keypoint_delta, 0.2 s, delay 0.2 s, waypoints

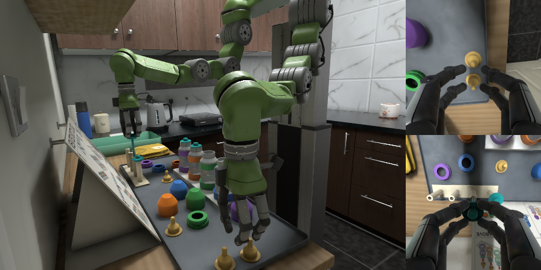R -272 174 853, 0 100 0, 52 0 -86, 12, tips 19 -14 145, 18 14 145, -18 15 145, -18 -17 146. L 62 284 407, 0 100 0, 35 0 -94, 24, tips 19 20 147, 18 -20 147, -18 -19 146, -18 20 146. Base. Camera 354, -1 22 98, 100 5 0

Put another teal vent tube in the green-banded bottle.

R600440450506500489494500511t499507498i500488496m500489496r500513495 L500500500502500496499500504i500500500m500500500r500501500 B501500500
